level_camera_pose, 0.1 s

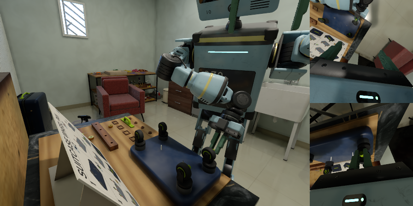R 232 327 460, -45 82 -35, 61 0 -79, 12. L 242 -74 370, 0 100 0, 83 0 -56, 110. Base. Camera 439, 1 31 95, 100 -3 0
R558582365455582465561500421012 L561482342500600500583500444110 B500500500

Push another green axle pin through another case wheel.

R557582364455582465561500421000 L561482343
